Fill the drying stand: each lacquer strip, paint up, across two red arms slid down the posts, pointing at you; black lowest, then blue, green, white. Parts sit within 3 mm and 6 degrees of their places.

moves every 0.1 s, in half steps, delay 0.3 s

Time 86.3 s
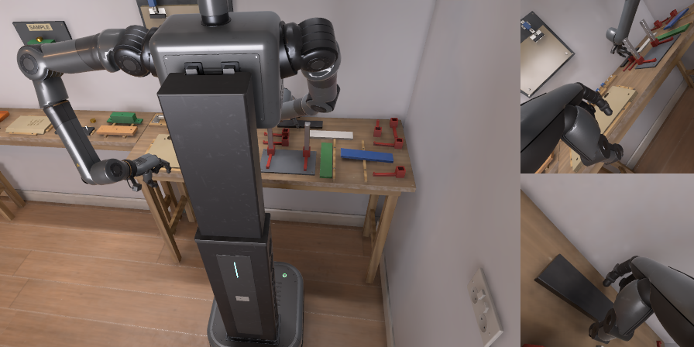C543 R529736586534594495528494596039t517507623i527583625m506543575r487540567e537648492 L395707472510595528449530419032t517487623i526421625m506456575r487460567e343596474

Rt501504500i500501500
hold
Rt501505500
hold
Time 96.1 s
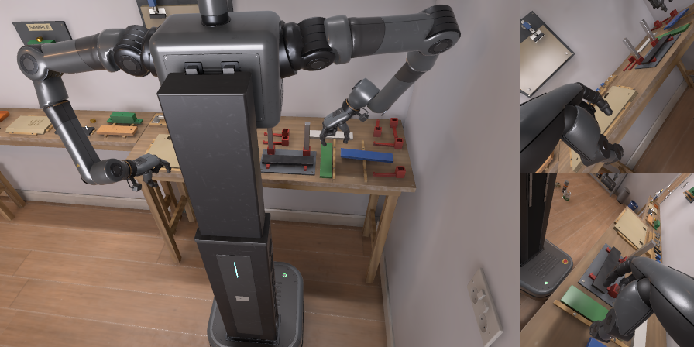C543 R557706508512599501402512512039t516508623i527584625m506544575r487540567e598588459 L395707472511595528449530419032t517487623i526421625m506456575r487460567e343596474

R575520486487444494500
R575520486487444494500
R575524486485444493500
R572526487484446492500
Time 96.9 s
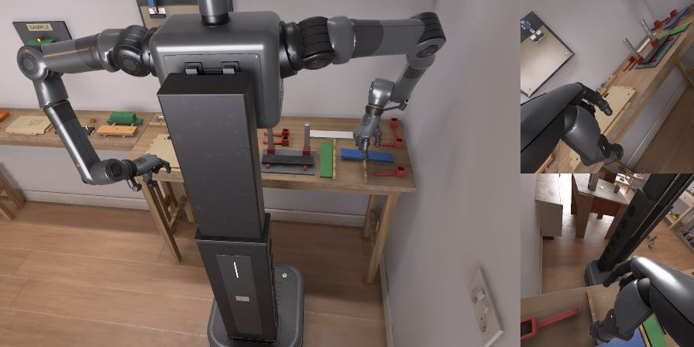C543 R590714501523597496427515433039t516508623i527584625m506544575r487540567e595596470 L395707472511595528449530419032t517487623i526421625m506456575r487460567e343596474

R548526492486462491500
R537520495489470490500
R527516495493478492500
R517510497495486496500
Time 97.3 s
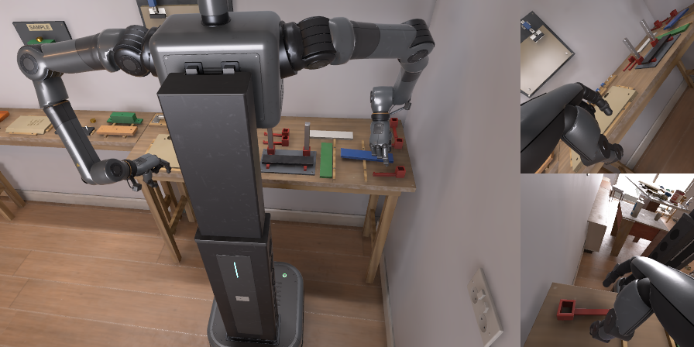C543 R604720498530595495457509410039t516508623i527584625m506544575r487540567e592602477 L395707472511595528449530419032t517487623i526421625m506456575r487460567e343596474

hold
hold
R500500500
hold
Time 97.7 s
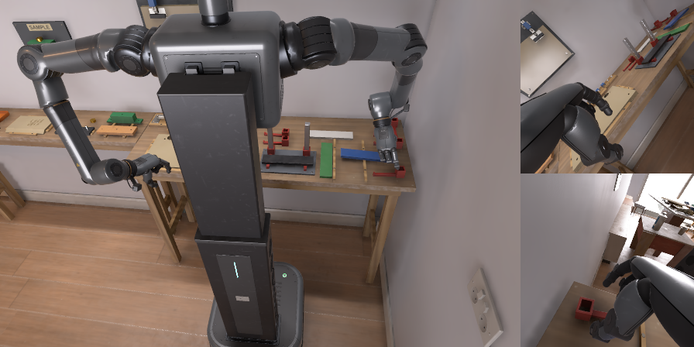C543 R610723497535593495474504403039t516508623i527584625m506544575r487540567e590606480 L395707472511595528449530419032t517487623i526421625m506456575r487460567e343596474

R502504501t501502500i500497500
R510520498t500505500i499494500
R519538493
R520548494t500504500i500495500
R520548494t500503500i499496500
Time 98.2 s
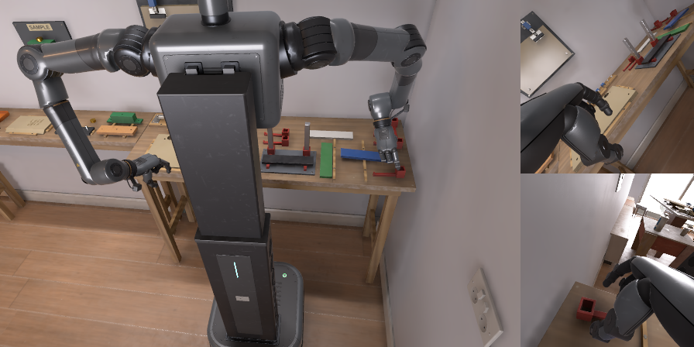C543 R610724497536593495474504403039t517508623i527583625m506544575r487540567e590606480 L395707472511595528449530419032t517487623i526421625m506456575r487460567e343596474

R515538496t500503500i499495500
R510526498t500503500
Rt500504500i500496500
Rt500504500i500496500
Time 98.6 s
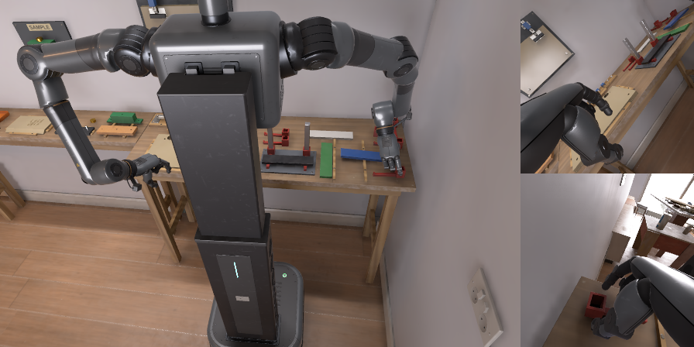C543 R615733496535593495474504404030t517513623i526577625m506544575r487540567e586616481 L395707472511595528449530419032t517487623i526421625m506456575r487460567e343596474

R500500500t500504500i500496500
Rt500504500i500496500
Rt500504500i500496500
Rt500504500i500496500
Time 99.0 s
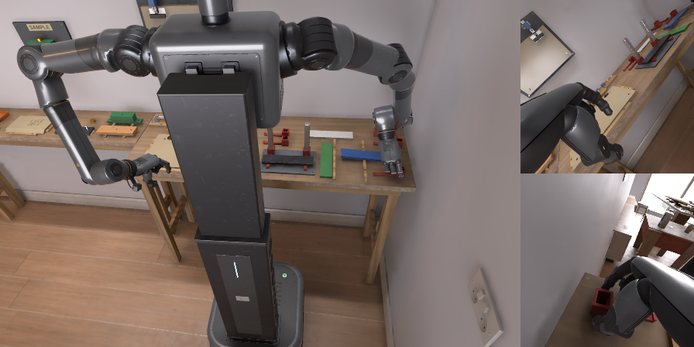C543 R616736495536593495474505404024t517517623i526572625m506544575r487540567e584619481 L395707472511595528449530419032t517487623i526421625m506456575r487460567e343596474

Rt500504500i500496500
Rt500504500i500496500
Ri500497499
Rt501512497i499489496m500500498r500501498
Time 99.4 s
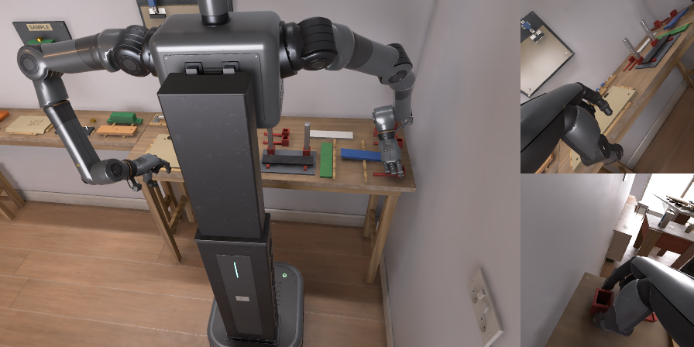C543 R616737495536593495474505403017t517522623i525567625m506544575r487540567e584619481 L395707472510595528449530419032t517487623i526421625m506456575r487460567e343596474

Rt502520495i498481493m500500497r500500497
Rt502522493i498480492
Rt503523494i498478492m500500497r500500497
Rm500500497r500500497
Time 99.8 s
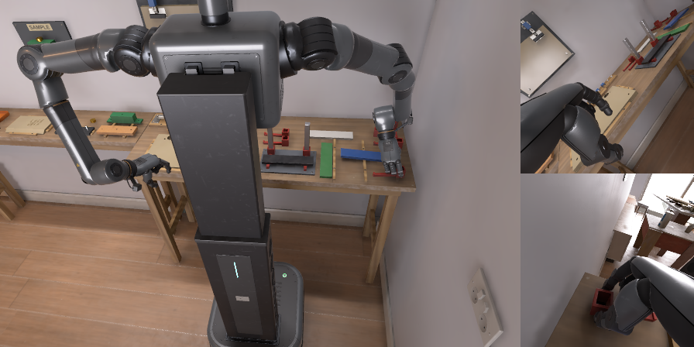C543 R616736495536593495474505403014t516523623i525565624m506544574r487540566e584619481 L395707472511595528449530419032t517487623i526421625m506456575r487460567e343596474

R500498500t506522494m500500497r500500497
R500486500m500500497r500500497
R497470501
R485452504500492500500m500500497r500501497
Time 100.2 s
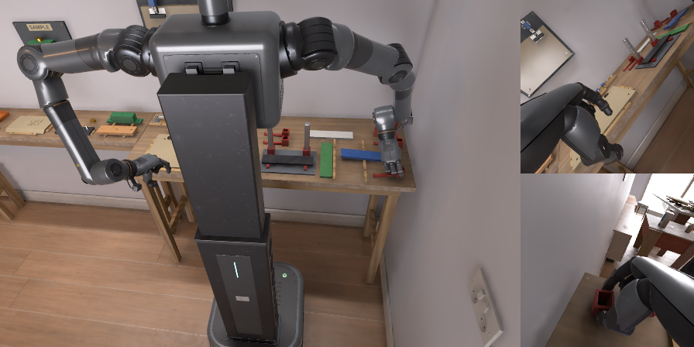C543 R616736495536593495474505403012t514525623i525564624m506544570r487540562e584619481 L395707472511595528449530419032t517487623i526421625m506456575r487460567e343596474

R467442509500484500500
R441440517501472498500m500500497
R419442522500462500500r500501499
R407448525500456500500
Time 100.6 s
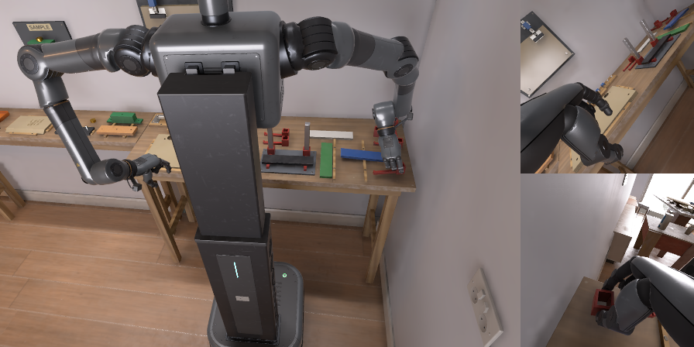C543 R614730496536593496477505403012t515525623i525564624m506544567r487541559e588612481 L395707472510595528449530419032t517487623i526421625m506456575r487460567e343596474

R401452527500454500500
R401456527500452500500
R401456527500452500500
R401458527500454500500
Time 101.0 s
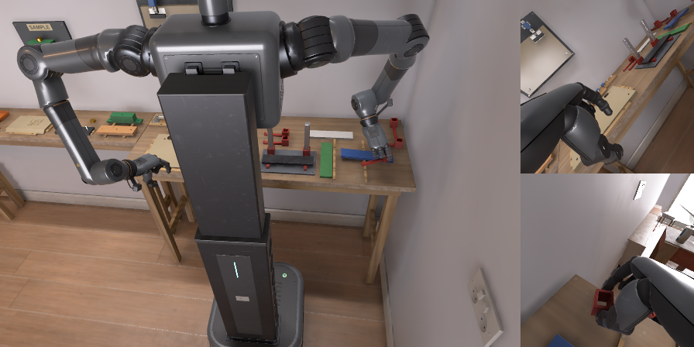C543 R596717501536593508508506400012t515525623i525564624m506544564r487542557e590597483 L395707472511595528449530419032t517487623i526421625m506456575r487460567e343596474

R401460527500454500500t507522493m500501499r500501499e477486544
R401460527500452500500
R401460529500452500500
R401462529500452500500
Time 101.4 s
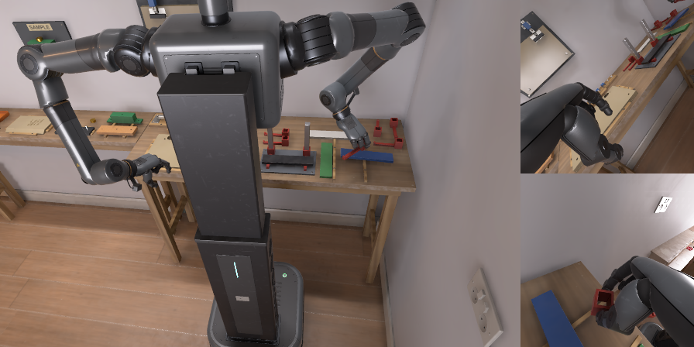C543 R577708507532593520539506408012t515525623i525564624m506544564r487542557e588594489 L395707472510595528449530419032t517487623i526421625m506456575r487460567e343596474

R401464529500454500500
R408466528502456501500
R418470524502460501500
R432476519499466502500
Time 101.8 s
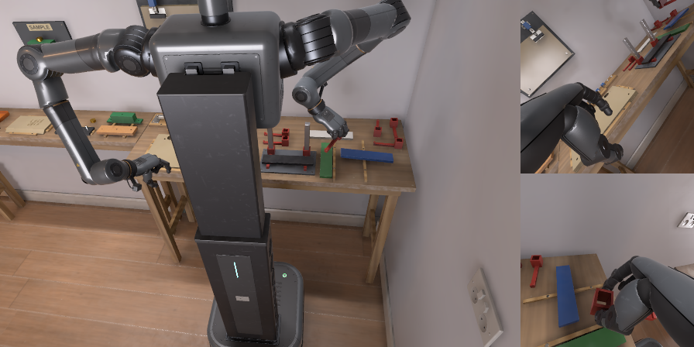C543 R555700514523593530569506428013t517525623i525564625m506545563r486543556e581593499 L395707472511595528449530419032t517487623i526421625m506456575r487460567e343596474

R446480517500474500500
R461486513500482500500
R474492508500488500500
R488496503
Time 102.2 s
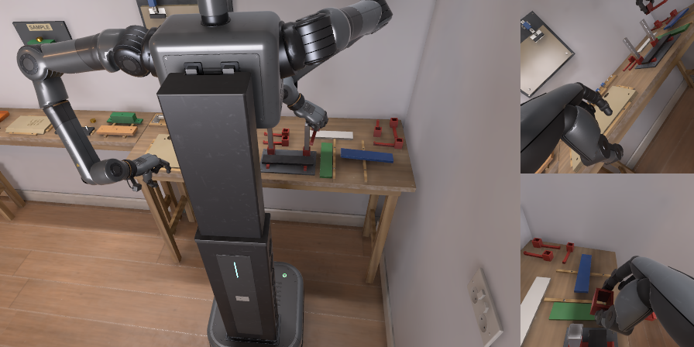C543 R537693519512593535587507452013t517525623i525564625m506545563r486543556e572593509 L395707472511595528449530419032t517487623i526421625m506456575r487460567e343596474

R498498499502498501500
hold
hold
R503500512497500501500
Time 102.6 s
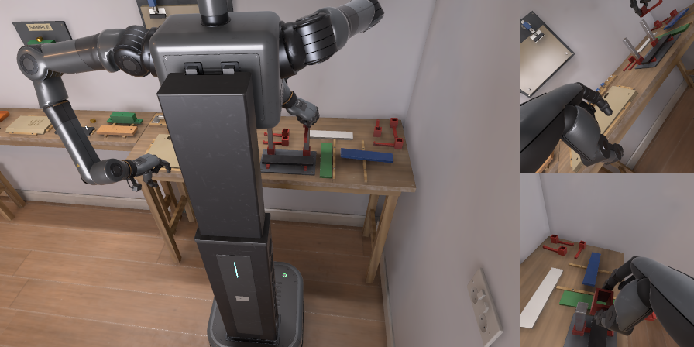C543 R530691521509593537592506461013t517525623i525564625m506545563r486543556e568593512 L395707472511595528449530419032t517487623i526421625m506456575r487460567e343596474

R503502526496498500500
R504504533494498499500
R504508535
R502516523498498499500
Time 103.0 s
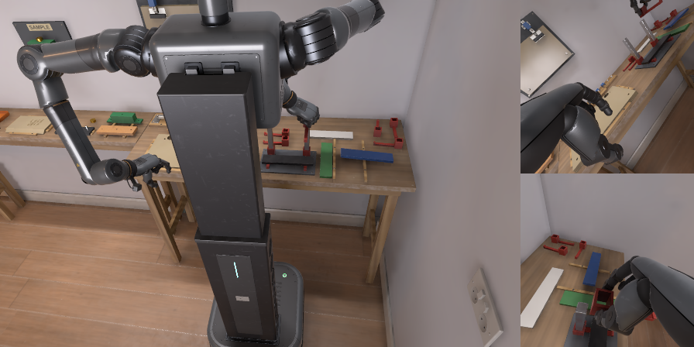C543 R530691522508593537592507461013t517525623i525564625m506545563r486543556e568593512 L395707472511595528449530419032t517487623i526421625m506456575r487460567e343596474

R501522512498498499500
R500522504
R500516500
R501508498
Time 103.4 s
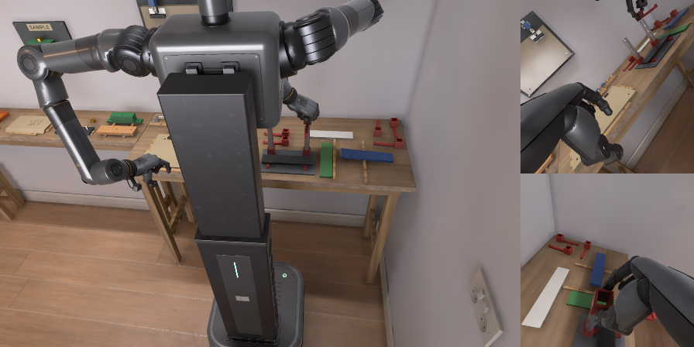C543 R531693528509594534592505462013t517525623i525564625m506545563r486543556e567593512 L395707472511595528449530419032t517487623i526421625m506456575r487460567e343596474

hold
hold
R500512500
R500528500
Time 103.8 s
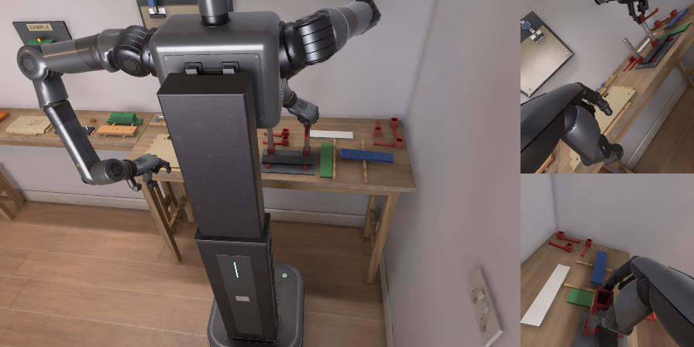C543 R531696529509594533593505462013t517525623i525564625m506545563r486543556e566595513 L395707472511595528449530419032t517487623i526421625m506456575r487460567e343596474

R500544500
R500558500
R500566500
R501568498
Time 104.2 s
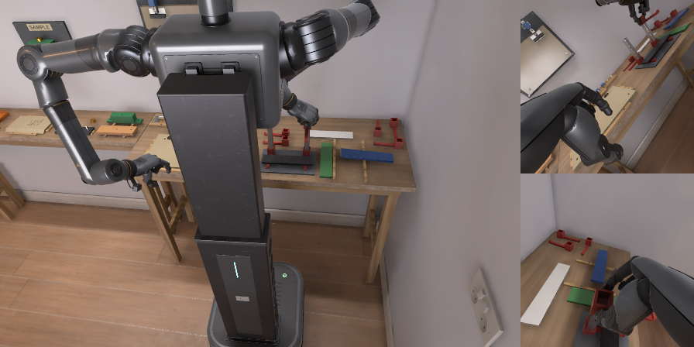C543 R531699529509594533593505462013t517525623i525564625m506545563r486543556e566597513 L395707472511595528449530419032t517487623i526421625m506456575r487460567e343596474

R501562498
R500554500
R500544500
R500536500
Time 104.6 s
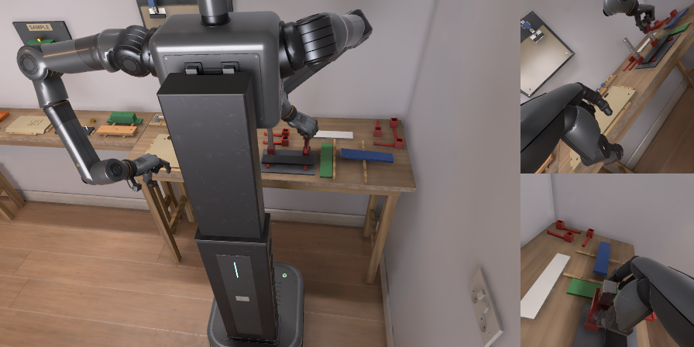C543 R531713529509594533593505462013t517525623i525564625m506545563r486543556e561607513 L395707472511595528449530419032t517487623i526421625m506456575r487460567e343596474

R500526500
R500516500
hold
R500502500
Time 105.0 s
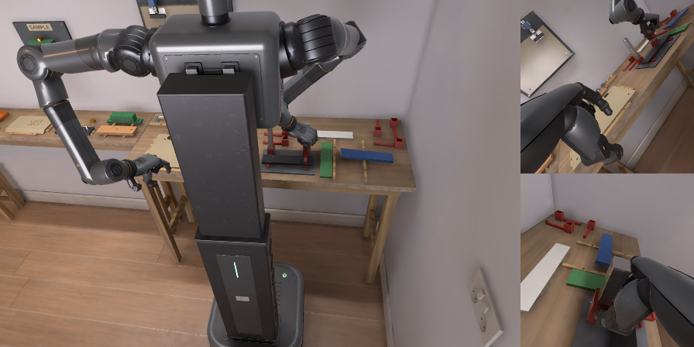C543 R531723529509594533592505462013t517525623i525564625m506545563r486543556e558614512 L395707472511595528449530419032t517487623i526421625m506456575r487460567e343596474

hold
hold
Rt503517496i499483494
R500502500t501506499i499494498
Rt500499500i500501500
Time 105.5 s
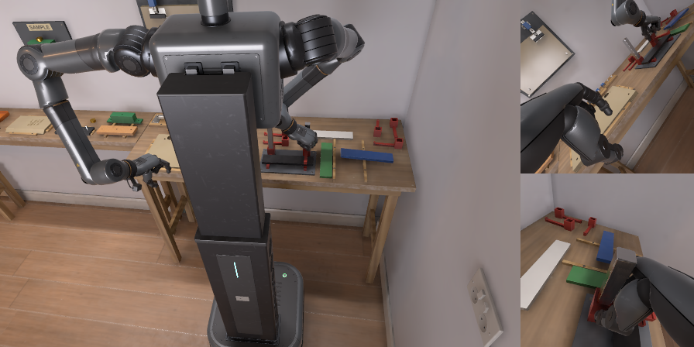C543 R531725529509594533593505462013t517525623i525564625m506545563r486543556e557615512 L395707472511595528449530419032t517487623i526421625m506456575r487460567e343596474

Rt500499500
Rt500499500i500502500
Rt500498500i500502500
Rt501495500i501506500m500500502r500499502
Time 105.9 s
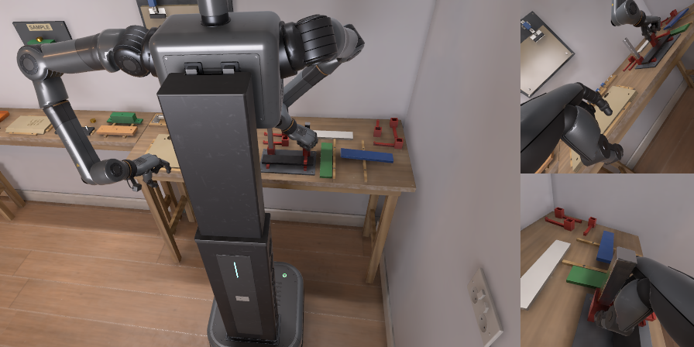C543 R531726529509594533593505462016t516523623i525566625m506545563r486543556e557615512 L395707472511595528449530419032t517487623i526421625m506456575r487460567e343596474

R501498498t501490500i501512500m500499505r500499505
R501484494t500488500i501514500m500500506r500499505
R499466488t500492500m500500506r500499505
R496446480m500500506r500499505
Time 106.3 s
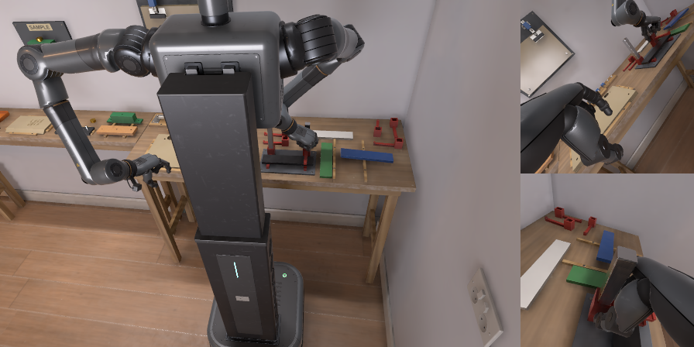C543 R531726529509594533593505462021t517520623i526570625m506545564r486542557e557616512 L395707472511595528449530419032t517487623i526421625m506456575r487460567e343596474

R496430470m500499505r500499505e521452507
R511428443
R533440425m500500502
R569468442501500498500m500500501
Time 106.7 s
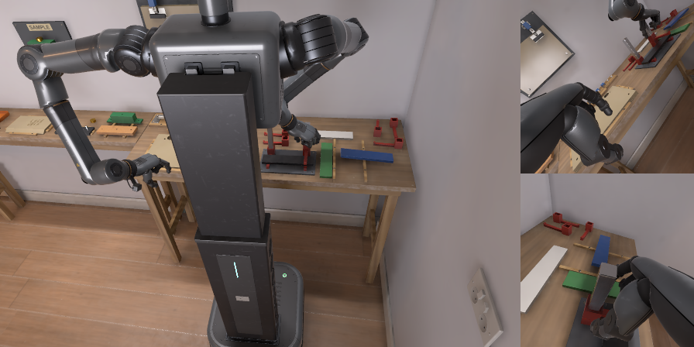C543 R531715525508594534593505463036t517510623i527582625m506544573r487541565e561608513 L395707472511595528449530419032t517487623i526421625m506456575r487460567e343596474

R602498475503498499500
R616518506
R619526529
R614530540503500499500
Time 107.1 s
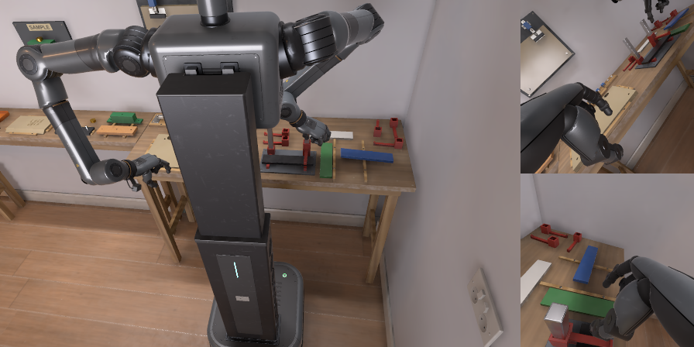C543 R541707514509593534593505463037t517510623i527582625m506544575r487541566e569601510 L395708472511595528449530419032t517487623i526421625m506456575r487460567e343596474

R614530544
R609530544501498498500
R610530549
R609528551503498499500e507504490
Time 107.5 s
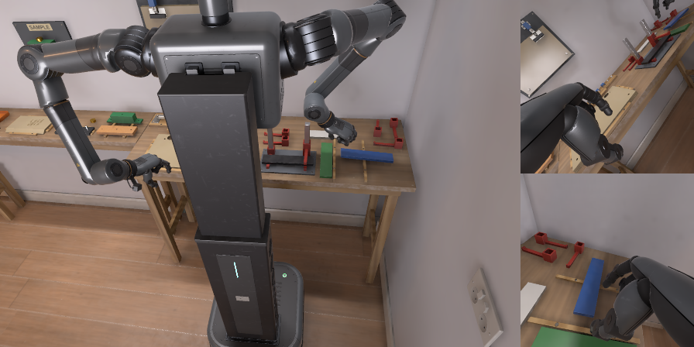C543 R567713520509593536593506464037t517510623i527582625m506544575r487541566e580595501 L395707472511595528449530419032t517487623i526421625m506456575r487460567e343596474

R606526556
R605522564503498499500
R601520567
R598516574
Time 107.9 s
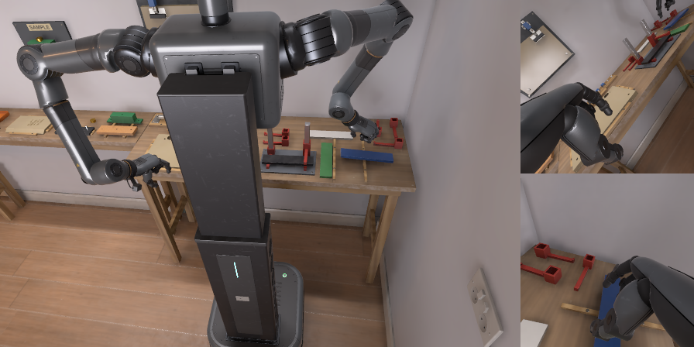C543 R591719531509592537594505465037t517510623i527582625m506544575r487541566e583594497 L395707472511595528449530419032t517487623i526421625m506456575r487460567e343596474

R594512577503498499500
R587508578
R577506576
R564502567503500499500
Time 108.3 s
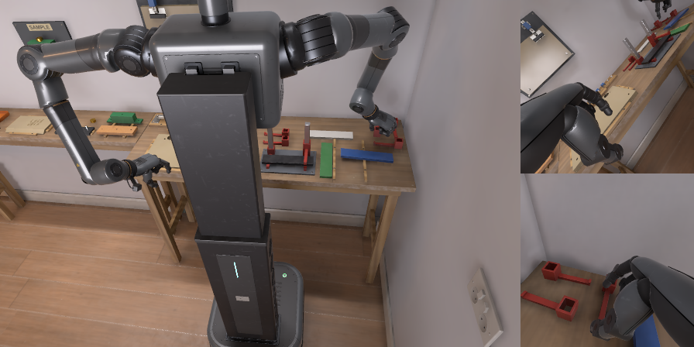C543 R613723546508592538594505466037t517510623i527582625m506544575r487541566e582600497 L395707472511595528449530419032t517487623i526421625m506456575r487460567e343596474

R549500556
R532500539
R519502525503498499500
R509502513
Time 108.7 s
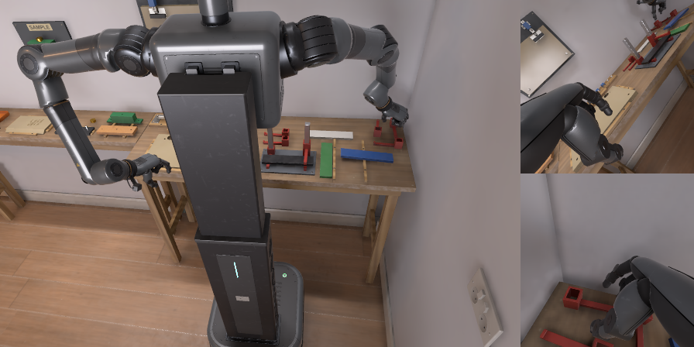C543 R629724562508591540594506467037t517510623i527582625m506544575r487541566e577612498 L395707472510595528449530419032t517487623i526421625m506456575r487460567e343596474

hold
hold
hold
hold
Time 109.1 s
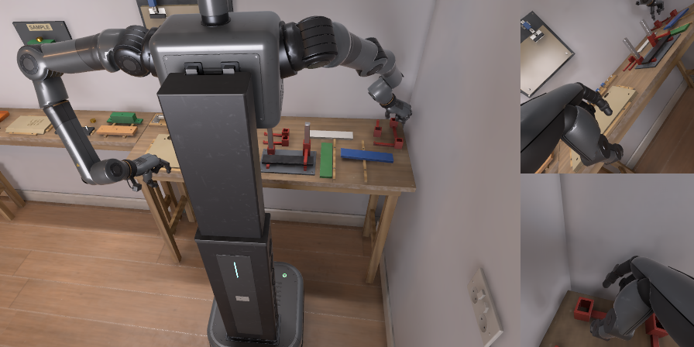C543 R633724566508591541594506468037t517510623i527582625m506544575r487541566e571621498 L395707472511595528449530419032t517487623i526421625m506456575r487460567e343596474

R500498500 L500504500
Re510492502 L500510500e500508500
Re516490503 L500514500e500514500
Re520490500 L500520500e500520500
R501498498e522488499 L500526500e500526500
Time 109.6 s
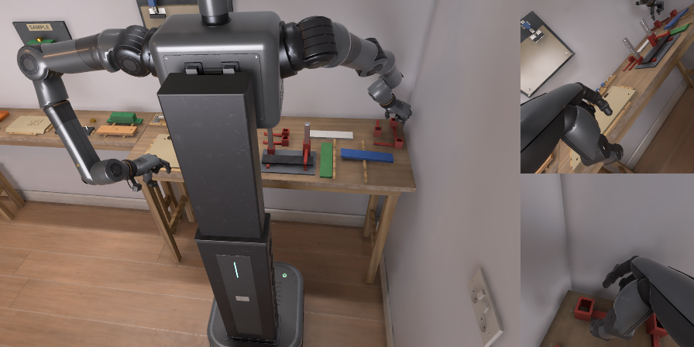C543 R632724566508591541594506468037t517510623i527582625m506544575r487541566e571621498 L395708472511595528449530419032t517487623i526421625m506456575r487460567e343597474

Re524488500 L500530500e500530500
Re523492498 L498534499e500534500
R500498500e521494497 L500538500e500538500
Re520496496 L500540500e500540500
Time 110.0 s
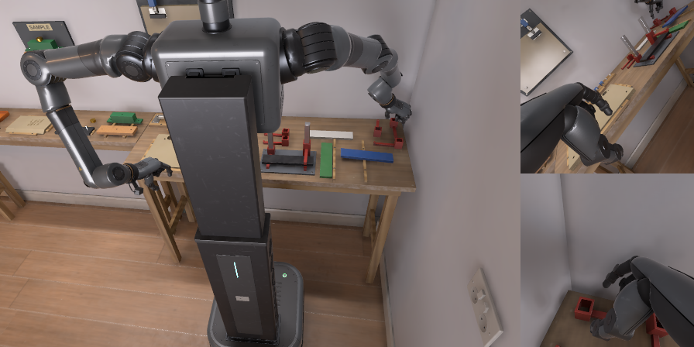C543 R632724566509591541594506468037t517510623i527582625m506544575r487541566e575619498 L395712472511595528449530419032t517487623i526421625m506456575r487460567e343601474

Re518500495 L500542500e500542500
Re516502494 L501542498e500542500
Re514502493 L501540498e500540500
R500500500e512504493 L500538500e500538500
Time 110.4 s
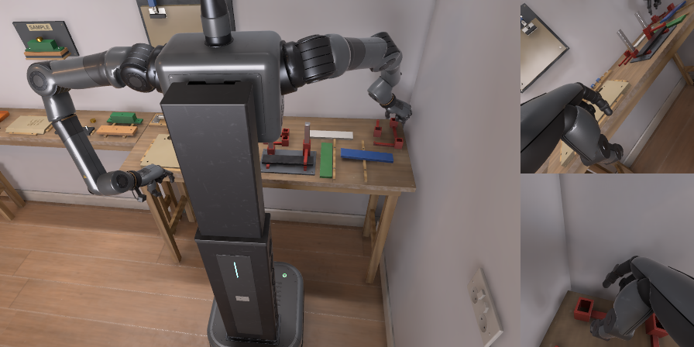C543 R632724566509591541594506468037t517510623i527582625m506544575r487541566e580617498 L395721472511595528449530419032t517487623i526421625m506456575r487460567e343610474

Re511506492 L500536500e499536502
Re511506492 L500532500e500532500
Re508506493 L500528500e498528499
R500502500e508508493 L500524500e498524499
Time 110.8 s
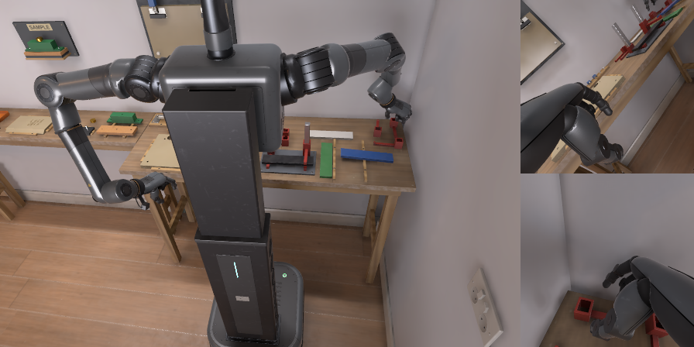C543 R632724566509591541594506468037t517510623i527582625m506544575r487541566e583618496 L395730472511595528449530419032t517487623i526421625m506456575r487460567e343619474

Re508508493 L500518500e498518499
L500510500
hold
hold
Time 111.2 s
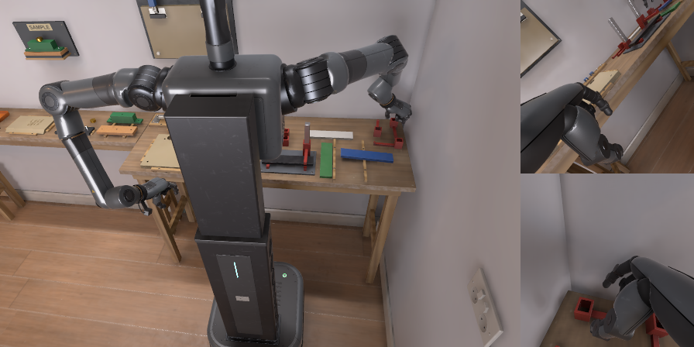C543 R633724566509591541594506468037t517510623i527582625m506544575r487541566e585619494 L395736472510595528449530419032t517487623i526421625m506456575r487460567e343625474

hold
L500502500
hold
R500502500t500502500i500497500
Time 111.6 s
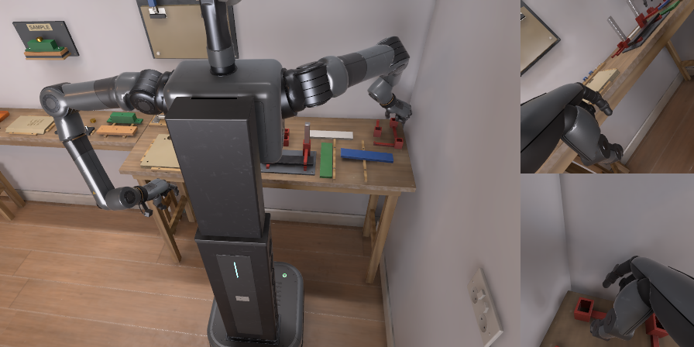C543 R633724566508591541594506468037t517510623i527582625m506544575r487541566e586619494 L395737472511595528449530419032t517487623i526421625m506456575r487460567e343626474

R501516512498502499500t500505500i500495500
R502532523498504499500
R504542529t500504500i500495500
R504542529t500503500i500495500
R504534520t500503500
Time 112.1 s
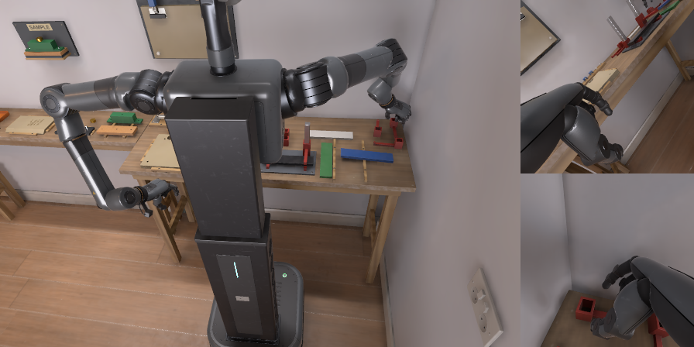C543 R633726568509591540594505467032t517513623i526579625m506544575r487541566e585621495 L395737472511595528449530419032t517487623i526421625m506456575r487460567e343626474

R502524510t500503500i500496500
R501512503t500504500i500496500
Rt500504500i500496500
Rt500504500i500496500
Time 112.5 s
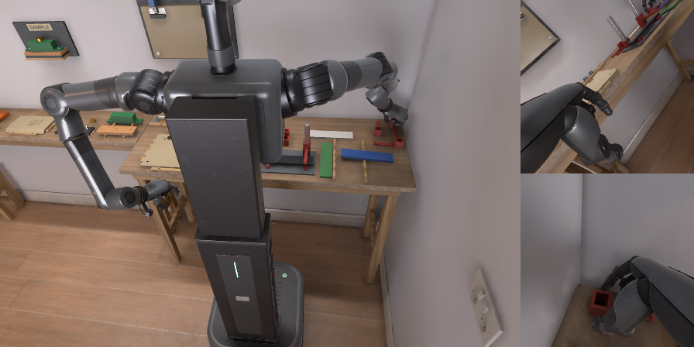C543 R634735573509591539594505466026t517516623i526574625m506544575r487541566e579633500 L395737472510595528449530419032t517487623i526421625m506456575r487460567e343626474

R500500500t500504500i500496500
Rt500504500i500496500
Rt500504500i500496500
Rt500504500i500496500
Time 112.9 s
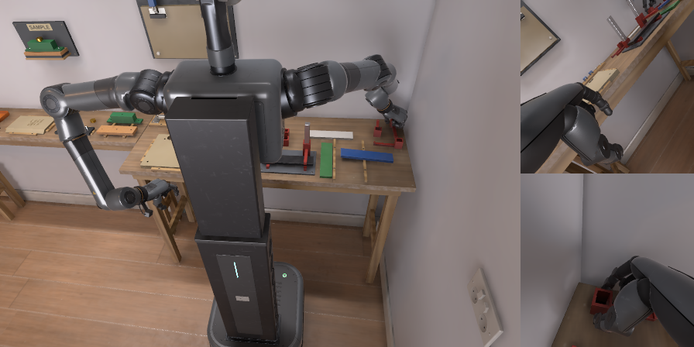C543 R634735573509591540594505466019t517521623i526569625m506544575r487541566e578635500 L395737472511595528449530419032t517487623i526421625m506456575r487460567e343626474

Rt500506499i499494498m500500499
Rt501514497i499486495m500500497r500500497
Rt502523493i498478491
Rm500500497r500500497
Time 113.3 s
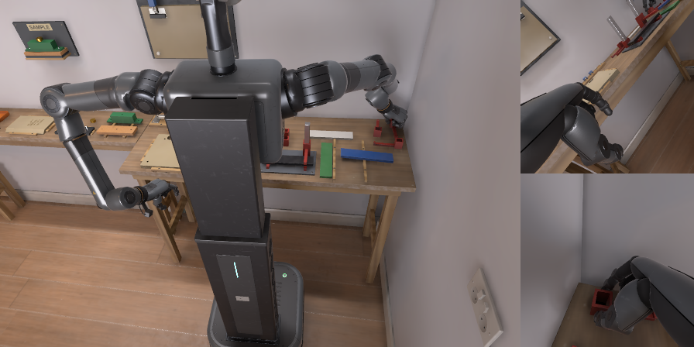C543 R634735573509591540594505466015t517524624i525566625m506544575r487541566e578635500 L395737472511595528449530419032t517487623i526421625m506456575r487460567e343626474

Rt504523493i498479492m500500497r500500497
R500498500t505522494i498478492m500500497
R500486500m500500497r500500497
R498470499
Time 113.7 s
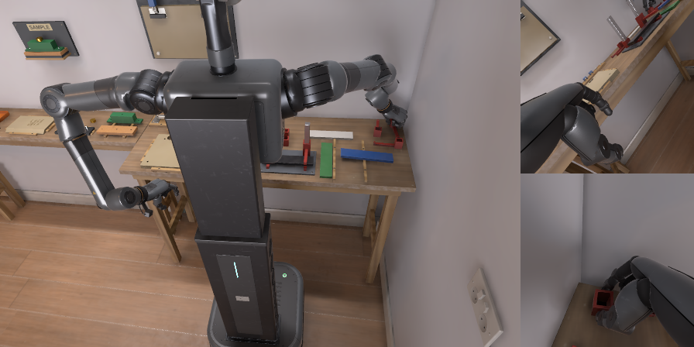C543 R634735573509591540594505466012t514526623i525565624m506544571r487541563e578635500 L395737472511595528449530419032t517487623i526421625m506456575r487460567e343626474

R477454493t506522494m500500497r500500497
R449446483500502500500
R418450473
R395460464499502502500m500500497r500501498
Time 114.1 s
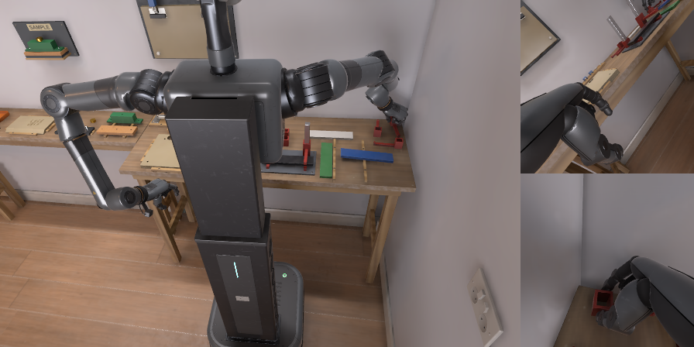C543 R633731573509591540594505466012t514525623i525564624m506544568r487541560e579632499 L395737472510595528449530419032t517487623i526421625m506456575r487460567e343626474

R383468461
R381470462499502502500
R381466462
R381460462499502502500
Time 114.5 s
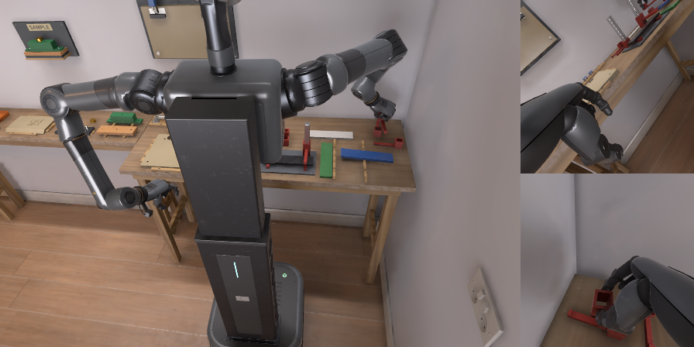C543 R614721567510591540593506465012t515525623i525564625m506544565r487541557e584615496 L395738472511595528449530419032t517487623i526421625m506456575r487460567e343626474

R384454464
R386448465499502502500e489464506
R391444465t506523493m500501500r500501500e484466510
R391440465500502500500
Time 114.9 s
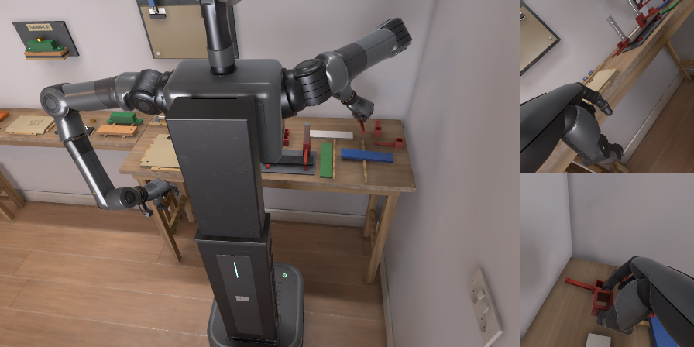C543 R589713559509591540593507464012t515525623i525564625m506544564r487542557e585606494 L395737472510595528449530419032t517487623i526421625m506456575r487460567e343626474

R391438465
R391440465499502502500
R388448466
R384456464499502502500
